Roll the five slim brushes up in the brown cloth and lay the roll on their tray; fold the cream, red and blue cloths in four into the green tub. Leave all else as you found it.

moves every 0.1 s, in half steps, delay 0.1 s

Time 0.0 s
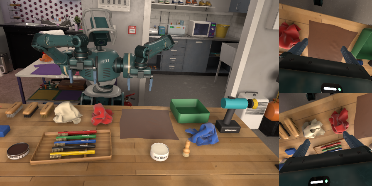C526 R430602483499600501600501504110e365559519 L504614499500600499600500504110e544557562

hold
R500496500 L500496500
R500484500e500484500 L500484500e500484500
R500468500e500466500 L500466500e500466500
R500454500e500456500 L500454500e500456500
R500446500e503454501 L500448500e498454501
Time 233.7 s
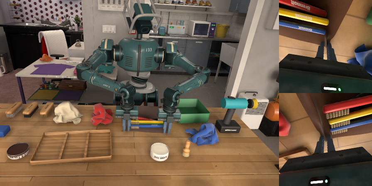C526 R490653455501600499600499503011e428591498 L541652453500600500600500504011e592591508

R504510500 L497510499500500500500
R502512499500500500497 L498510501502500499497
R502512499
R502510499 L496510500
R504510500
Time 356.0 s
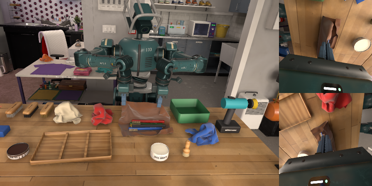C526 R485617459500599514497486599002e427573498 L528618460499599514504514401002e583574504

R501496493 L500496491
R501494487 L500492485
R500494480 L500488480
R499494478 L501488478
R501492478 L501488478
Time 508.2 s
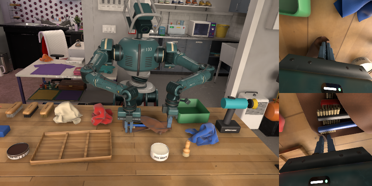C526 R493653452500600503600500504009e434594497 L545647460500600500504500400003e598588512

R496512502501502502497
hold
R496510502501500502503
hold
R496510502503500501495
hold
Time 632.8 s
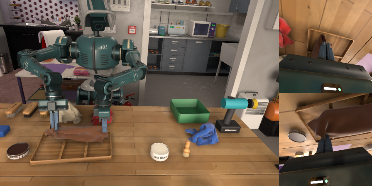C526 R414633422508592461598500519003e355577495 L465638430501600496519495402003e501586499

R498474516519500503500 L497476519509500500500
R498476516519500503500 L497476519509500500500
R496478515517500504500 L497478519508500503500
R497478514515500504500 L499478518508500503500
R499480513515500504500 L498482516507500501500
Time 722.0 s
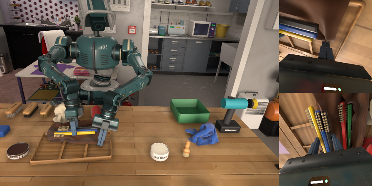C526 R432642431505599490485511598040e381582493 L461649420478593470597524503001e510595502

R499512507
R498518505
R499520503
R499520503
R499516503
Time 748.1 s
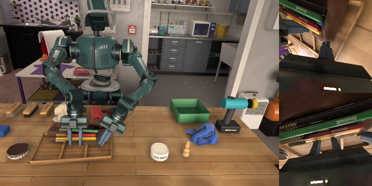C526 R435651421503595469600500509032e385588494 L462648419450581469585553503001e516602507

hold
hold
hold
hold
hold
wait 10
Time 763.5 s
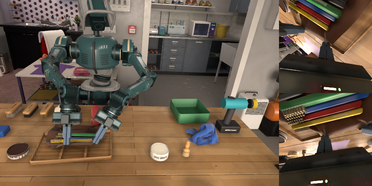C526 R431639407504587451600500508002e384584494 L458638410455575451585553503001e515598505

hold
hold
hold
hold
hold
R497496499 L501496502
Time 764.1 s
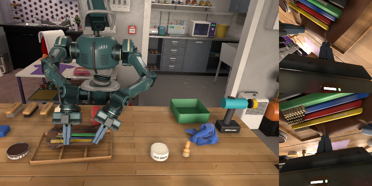C526 R431639407504587451600500508002e384584494 L458638410455575451585553503001e515598505

R496490500498500501500 L501492502499500498500
R496484502 L501488502
R495482502498500501500 L499486503500498500500
R494482501 L499484503
R494484501498502501500 L499486503497500499500
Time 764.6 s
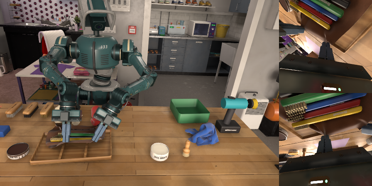C526 R430636407504586450600501508002e382583494 L457635411455575450585553503001e516597505

R495484504 L500486504497500499500
R495484504498500501500 L501486506
R496482506497500499500 L501484506500498500500
R496484506 L501486508
R496486506498500501500 L501490508499500498500
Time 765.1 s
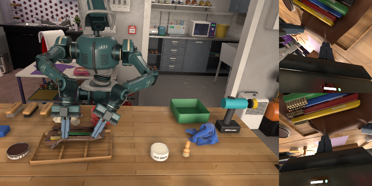C526 R430632408504585448600500508002e378580493 L457631412456574449585553503001e517596505

R498490505 L501492506499500498500
R497494503 L502496504
hold
hold
hold
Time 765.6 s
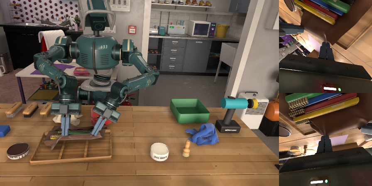C526 R429630409504585448600500508002e376579493 L457630413456574448585553503001e519595506

hold
hold
hold
hold
hold
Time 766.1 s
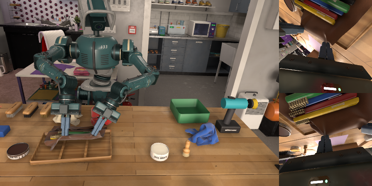C526 R429630409504585448600500508002e376579493 L457630413456574448585553503001e519595506

hold
hold
hold
hold
hold
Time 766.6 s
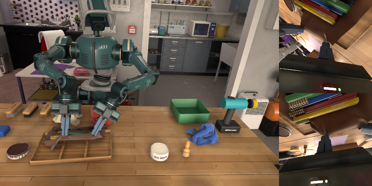C526 R429630409504585448600500508002e376579493 L457630413456574448585553503001e519595506

hold
R498506496 L503506501
R500514491 L504512498
R501520487 L505518496
R501522487498500501500 L505522496503502501500
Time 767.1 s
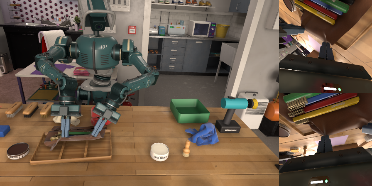C526 R430632408504585448600500508002e377580493 L457631412456574448585553503001e519596506

R501522488 L505524496
R501524488 L505522496
R500526489 L505524496502500499500
R499530492 L505526496504502498500
R499532494 L505528498
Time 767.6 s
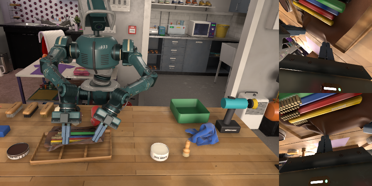C526 R431638405504585447600500509002e382584494 L457637411455574450585553503001e516598506

R499532494 L505526498
R498524496 L504522498502500499500
R497516499500500500522 L504516498
R496510500
R496502500500500500524 L503504501
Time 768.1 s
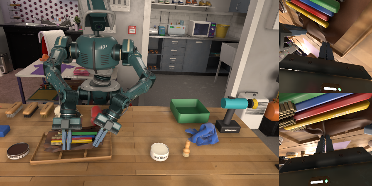C526 R431644404505585447600500509007e386588495 L458642410455575451585553503001e514601505

R495488504e486484493
R489474505503498501512
R481468506504496500500
R476470506506494499500
R467482506507494501500 L500500500501502493500e496486495
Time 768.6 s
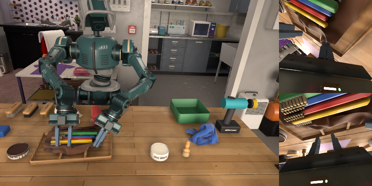C526 R427639405505586449599500511036e381584494 L458643410455575451585553503001e514601505

R460496504505494502504 L501500502502502484500
R450502505504494500500 L503500501502500475500
R445504504506496499500 L503502501503500468500
R449504503504496500500 L502498499502500471500
R461502502503496501500 L504498498502500475500
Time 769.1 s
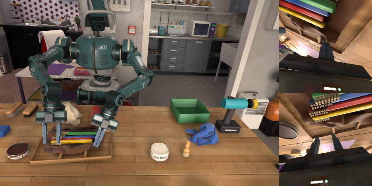C526 R415638406507588454599500516040e369583493 L459643410471584453594534503001e511596503

R479500503503498501500
L500500500500500496500
hold
hold
R497510499500512500500
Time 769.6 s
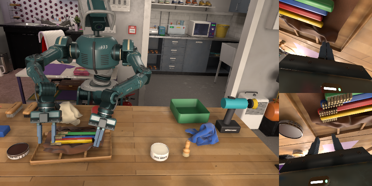C526 R411638407507589455599501517040e364583493 L459643410479586454597526504001e508594501

R496518500502524499500
R496526502502530499500
R496528500500534500497
R494526501500530500500
R496524502503520501500
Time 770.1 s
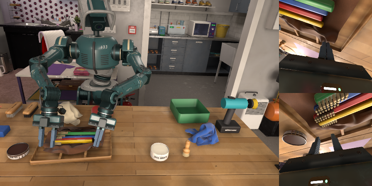C526 R410644407497589455600500493037e369585493 L459643410479586454597526504001e508594501

R497520503503510501500
R500516504500504500500
R498514505
R499514507
R500510504
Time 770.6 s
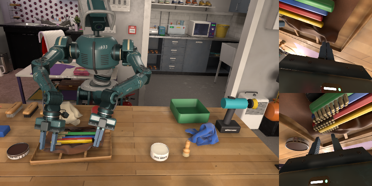C526 R409649408493590457599500485037e371588493 L459643410479586454597526504001e508594501

R500508504
hold
hold
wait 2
R500502500
R500504500
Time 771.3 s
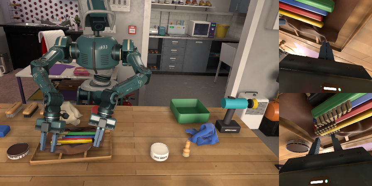C526 R409651409493590457599500486037e370588493 L459643410479586454597526504001e508594501

R500506500
R500506500
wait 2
R500506500500500500493
hold
L500500500
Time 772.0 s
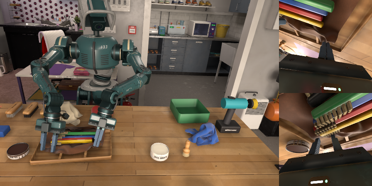C526 R409651409494590456599500486032e370589493 L459643410479586454597526504001e508594501

hold
R498506501501500502492
hold
hold
R498506501502500499500
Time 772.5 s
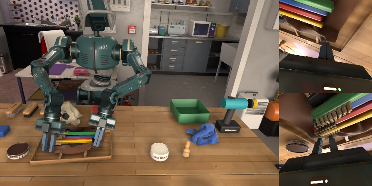C526 R409651409493589456599500486023e370589493 L459642410479586454597526504001e508594501

R498506501502500499492
hold
R497508499
hold
R498506501501500502494
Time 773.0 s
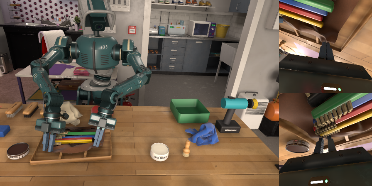C526 R409651408494590456599500486015e370589493 L459642410479586454597526504001e508594501

hold
hold
hold
R498508501502500499495
hold
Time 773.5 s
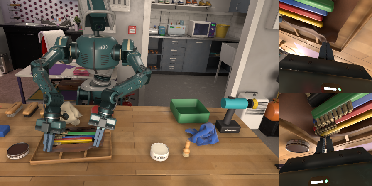C526 R409651408493590456599500486004e370589493 L459642410479586454597526504001e508594501

R496506500
hold
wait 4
R498500496498498501500 L502500499501500497500
R500492491496494502500 L503498497499500494500
R501482487496490502500 L503498497499500492500
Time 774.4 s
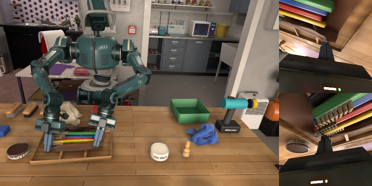C526 R409651408494590456599500486002e370589493 L459642410479586454597525504001e508593501

R503476486496488500500 L503496497499500492500
R503474488496488500500 L503496497499500492500
R501474488496488500500 L501494497499500492500
R500472489494488501500 L501490497499500492500
R500470491494488501500 L501484497498500490500
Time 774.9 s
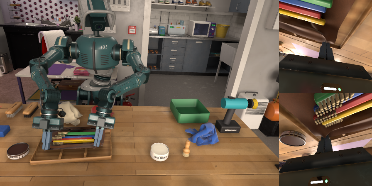C526 R409645405498588452600500497002e369587493 L460641409486587453598518503001e506592500

R500468491496488500500 L504480498498500490500
R499468494496488500500 L504478498499500492500
R498470495496490500500 L503476497497500493500
R498472496496492500500 L502476499497500493500
R499472498497494499500 L503476501497500493500
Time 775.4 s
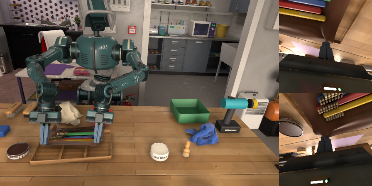C526 R409637403504585448600500508002e365584493 L460636409492587451599511503001e504588500

R499474503498496501500 L503476501497498493500
R498474505498498501500 L500476504497500493500
R498476505498498501500e484480503 L501476506497500493500e507482501
R497476508498498501500 L501476508498500495500e506478499
R498478510498498501500 L502478510498500495500
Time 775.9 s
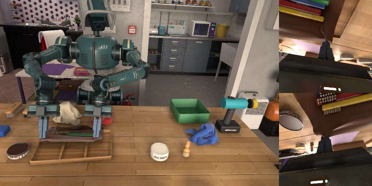C526 R409629403507584446599500512002e361580494 L460629410498585448600504503001e505584500

R499480507 L501480508498500495500
R499482507497500499500 L501480508498500495500
R496484506 L501484506
R498488505 L501488506498500496500
R499494503
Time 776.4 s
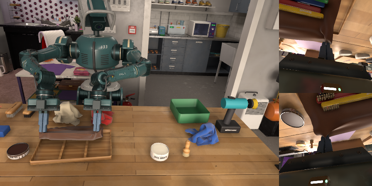C526 R409624406508583444599500513002e357577494 L460624412501584446600501503001e507581500

hold
L502500499
hold
hold
hold
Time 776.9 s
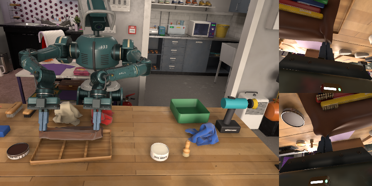C526 R409623406508583445599500513002e357576495 L460623412502584446600500503001e507580500

hold
hold
hold
hold
hold
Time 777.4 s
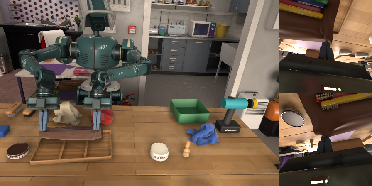C526 R409623406508583444599500513002e357576495 L460623412502584446600500503001e507580500

hold
hold
L502500499
hold
hold
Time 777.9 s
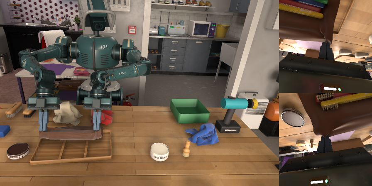C526 R409623406508583444599500513002e357576495 L460623412502584446600500503001e507580500

hold
hold
hold
hold
hold
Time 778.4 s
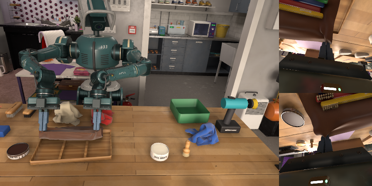C526 R409623406508583444599500513002e357576495 L460623412502584446600500503001e507580500

hold
hold
hold
hold
hold
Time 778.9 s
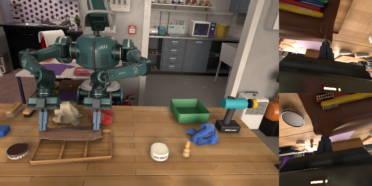C526 R409623406508583444599500513002e357576495 L460623412502584446600500503001e507580500

hold
hold
hold
hold
hold
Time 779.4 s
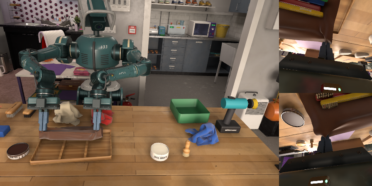C526 R409623406508583444599500513002e357576495 L460623412502584446600500503001e507580500

hold
hold
R496500502 L501500502
R497498508498500501500 L501498508497498499500
R496498517496500502500 L501496517496496500500
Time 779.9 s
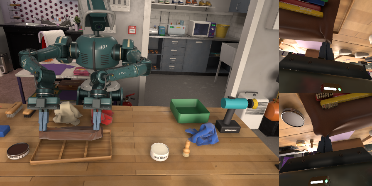C526 R409623406508583445599500513002e357576495 L460623412502584446600500503001e507580500

R496496526494500501500 L500494524494496501500
R494496531494500501500 L500494526493496499500
R494498531494500501500 L501496528493496499500
R496500530496500500500 L501496528493498499500
R497500528496500500500 L500500526493500499500
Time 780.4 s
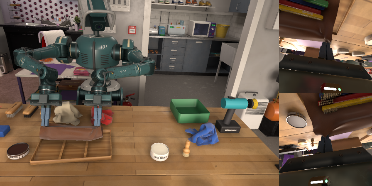C526 R409622413508580440599500514002e349575497 L460621418504580441600500507001e513580502

R496502526494500501500 L500502524493500499500
R498506525494502501500 L500504524
R498508525496502500500 L502506523496500500500
R498508525496502500500e484496507 L501508522495502498500e517498508
R497508523496502500500 L500508520
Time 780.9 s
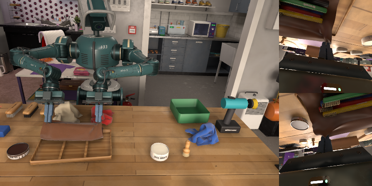C526 R409622420508576436599500514002e342576499 L460622425504577436600501507001e519581504

R496506517 L501506517497500499500
R497506512498502501500 L501506513497500499500
R499504507
hold
L501500502
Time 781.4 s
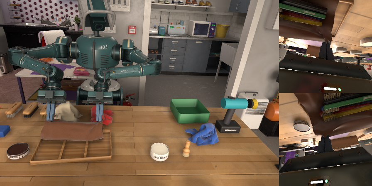C526 R408623424508574434599501513002e340575500 L459623429504574433600500506001e521582505

hold
R498504501500500500500 L501502502
R499508507 L502506505
R499512513 L501512513
R499518518498500501500 L502516519497500499500
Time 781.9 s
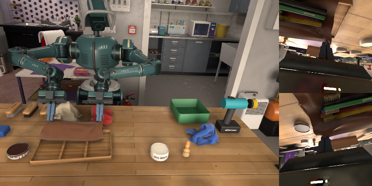C526 R408624426508574434599500513002e339576500 L460624430504575433600500506001e522582506

R498522521 L503520521
R500522520498502501500 L503520521
R499520518 L502520519
R500522515 L502522514
R499522512500500500500 L502522510
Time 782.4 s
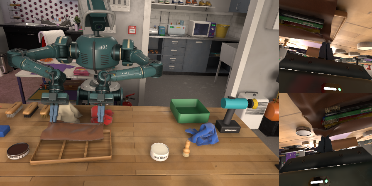C526 R409629431508573432599500512002e337578501 L460629435504574432600500506001e524585507

R500524509 L502522510
R500522509 L502522510
R500522509 L502522510
R499522507 L501520508
R501518506e503500501 L502516505e500502500
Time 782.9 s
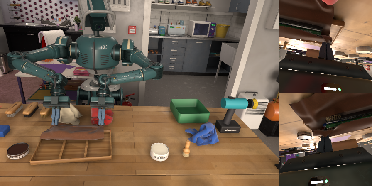C526 R409635433508573432599500512002e337582501 L460635438504574433600500506001e525588508

R500514504 L502514504e503498501
R499508503
L503502501
hold
hold
R497500493 L500502496
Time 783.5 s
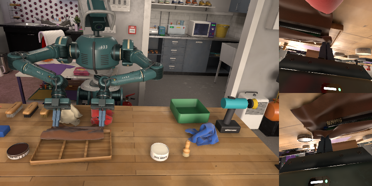C526 R409637434508573432599500512002e337582501 L460637438504574432600500505001e525588508

R494500485 L498502490
R494498481500498500500 L494502487499498498500
R493498479 L494500487
R493498484 L496500491500498500500
R494498487501498502522 L499500492500498500523
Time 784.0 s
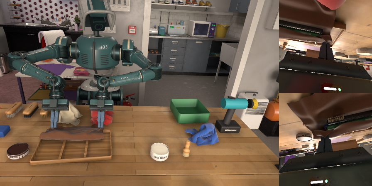C526 R408637431509573432599500513002e337582501 L459637436504573432600500506001e523589507

hold
R498500496
hold
hold
hold
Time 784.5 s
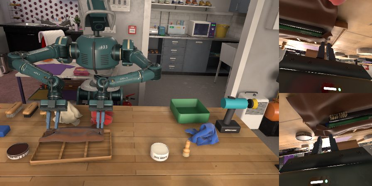C526 R407637429509573433599501514024e337582501 L459637435505573432600500507012e523589507

hold
hold
hold
hold
hold
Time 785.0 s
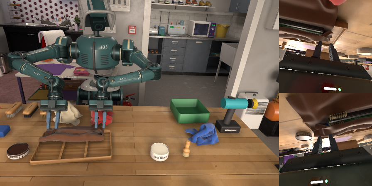C526 R407637429509573433599501514024e337582501 L459637435505573432600500507024e523589507

R500494504503498501503 L500494504504504500500
R498488510506496499504 L500488509506506499504
R495482513509496500500 L499484512509508500500
R494484516510494502500 L497484514511510500503
R494486516512494503500 L498486516512510501500
